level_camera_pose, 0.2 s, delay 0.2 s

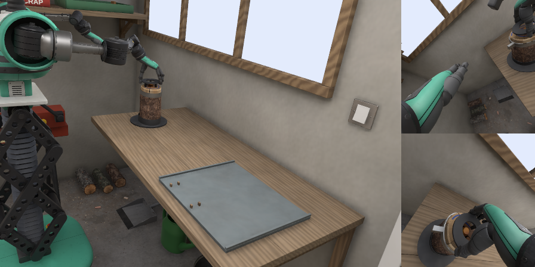R -218 420 1667, 1 100 0, 95 -1 31, 85, tips 17 -4 124, 21 98 125, 4 95 125, -13 97 122, -27 93 108. L -528 347 1793, 0 100 0, -76 0 -65, 30, tips 55 -104 74, 27 -143 97, 4 -154 102, -18 -145 97, -40 -123 85. Base. Camera 643, 4 38 92, 99 -11 0
R445605667501600500595499531085t500500500i500500500m500500500r500500500l500500500 L368587698500600500424500435030t500500500i500500500m500500500r500500500l500500500 B500500500

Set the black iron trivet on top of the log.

R445605667501600500595499531096t500493499i500507499m500510500r500508500l499509495 L368587698500600500424500435029m500501500r500501500
